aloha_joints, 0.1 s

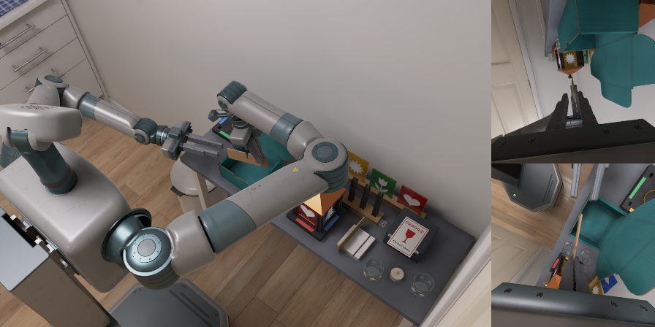R joints 94 26 -96 112 86 -97 156, 552 -120 218, 8 -22 -97, 94 34 0, 2. L joints 51 53 -90 121 66 13 -12, 503 15 205, 34 -94 0, 94 34 0, 24. Torso joints 765. Base. Camera -80 -713 1405, 40 42 -81, 64 -76 -7
[0.896, 0.916, -1.571, 2.119, 1.143, 0.235, -0.212, 0.19, 1.638, 0.448, -1.681, 1.953, 1.495, -1.690, 2.726, 0.01, 0.765, 0.000, 0.000, 0.000]

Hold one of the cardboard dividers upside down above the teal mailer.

[0.868, 0.882, -1.525, 2.107, 1.176, 0.199, -0.248, 0.14, 1.638, 0.449, -1.682, 1.952, 1.495, -1.689, 2.725, 0.00, 0.765, 0.000, 0.000, 0.000]
